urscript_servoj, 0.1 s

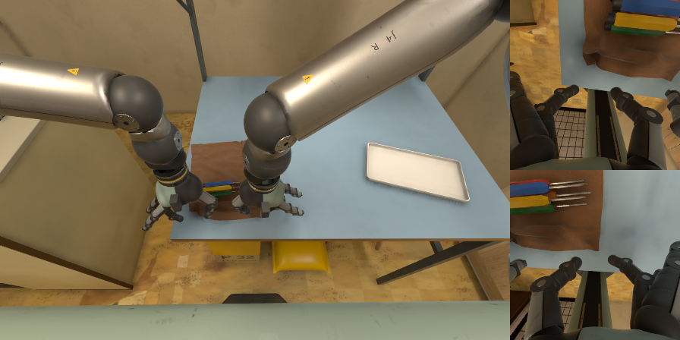R joints 117 9 -117 127 -56 3 -72, 370 -12 59, 8 4 -100, 11 -99 -3, 40, tips 0 -30 145, 23 103 129, 0 28 146, -23 98 133. L joints 108 39 -113 132 -69 10 -82, 355 147 57, -13 -5 -99, 11 -99 4, 47, tips 0 33 144, 23 -103 129, 0 -32 146, -23 -102 129. Torso joints 678. Base. Camera 126 0 574, 57 -1 -82, -1 -100 0
servoj([2.0377, 0.1537, -2.0450, 2.2188, -0.9858, 0.0579, -1.2557]) # right
rq_move(175) # right
set_thumb([0.000, -0.030, 0.145]) # right
set_index([0.023, 0.103, 0.129]) # right
set_middle([0.000, 0.028, 0.146]) # right
set_ring([-0.023, 0.098, 0.133]) # right
servoj([1.8806, 0.6748, -1.9663, 2.3099, -1.2110, 0.1723, -1.4342]) # left
rq_move(159) # left
set_thumb([0.000, 0.033, 0.144]) # left
set_index([0.023, -0.103, 0.129]) # left
set_middle([0.000, -0.032, 0.146]) # left
set_ring([-0.023, -0.102, 0.129]) # left
set_torso([0.678])
set_base([0.000, 0.000, 0.0000])

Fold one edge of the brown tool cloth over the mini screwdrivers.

servoj([2.0192, 0.1018, -2.0477, 2.1882, -0.9981, 0.0284, -1.2106]) # right
rq_move(194) # right
set_thumb([0.000, -0.025, 0.145]) # right
set_middle([0.000, 0.023, 0.146]) # right
set_ring([-0.023, 0.102, 0.129]) # right
servoj([1.8649, 0.6316, -1.9807, 2.2172, -1.2204, 0.2175, -1.5719]) # left
rq_move(185) # left
set_thumb([0.000, 0.025, 0.144]) # left
set_index([0.023, -0.103, 0.128]) # left
set_middle([0.000, -0.024, 0.146]) # left
set_ring([-0.023, -0.103, 0.129]) # left
set_base([0.000, 0.000, 0.0003])
